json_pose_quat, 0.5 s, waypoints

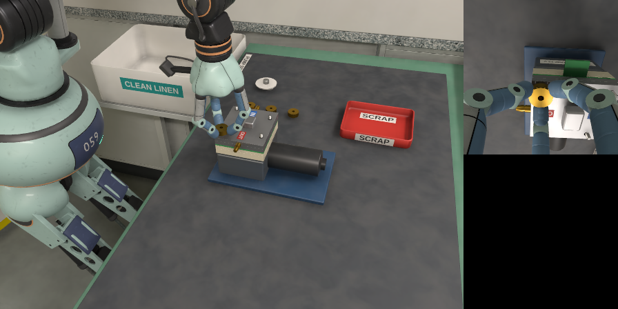R 409 -81 135, 0 0 -100, 54 84 0, 19, tips 0 -17 146, 15 9 146, -15 9 146. Base. Camera 595 -674 603, -21 73 -66, 97 23 -6
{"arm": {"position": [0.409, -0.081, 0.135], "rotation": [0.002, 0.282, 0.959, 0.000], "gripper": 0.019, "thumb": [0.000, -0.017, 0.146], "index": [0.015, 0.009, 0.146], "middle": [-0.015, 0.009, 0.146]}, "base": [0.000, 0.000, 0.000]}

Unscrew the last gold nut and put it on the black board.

{"arm": {"position": [0.408, -0.081, 0.136], "rotation": [0.003, -0.263, 0.965, -0.004], "gripper": 0.004, "thumb": [0.000, -0.003, 0.139], "index": [-0.003, -0.004, 0.135], "middle": [0.005, -0.001, 0.134]}}
